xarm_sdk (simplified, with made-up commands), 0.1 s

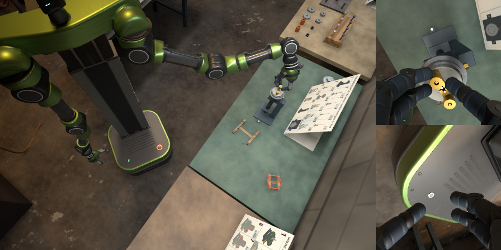R 100 -253 403, -4 54 -84, -72 57 40, 29, tips 0 -24 145, 12 23 147, -12 23 146. L 379 850 1024, 1 -1 -100, 100 6 1, 15, tips 0 17 146, 12 -16 146, -12 -14 147. Base. Camera 788 142 2042, -37 15 -92, 41 91 -2
right.set_servo_cartesian([99.7, -252.5, 403.5, 154.9, 21.3, -137.8])
right.set_gripper_position(198)
right.move_thumb(0.0, -23.8, 144.8)
right.move_index(11.5, 22.7, 146.5)
right.move_middle(-11.5, 22.5, 146.3)
left.set_servo_cartesian([379.3, 850.4, 1023.8, 179.4, 0.5, 93.6])
left.set_gripper_position(100)
left.move_thumb(0.0, 16.9, 145.9)
left.move_index(11.5, -15.6, 146.0)
left.move_middle(-11.5, -14.4, 146.5)
base.move(0.0, 0.0, 0.0)

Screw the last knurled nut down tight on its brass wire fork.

right.set_servo_cartesian([99.8, -252.5, 403.3, 154.8, 21.3, -137.8])
right.set_gripper_position(195)
right.move_index(11.5, 22.8, 146.5)
right.move_middle(-11.5, 22.6, 146.2)
left.set_servo_cartesian([381.2, 853.4, 1024.5, 178.8, 0.4, 125.1])
left.set_gripper_position(104)
left.move_thumb(0.0, 17.2, 145.9)
left.move_index(11.5, -15.1, 147.0)
left.move_middle(-11.5, -14.8, 146.5)
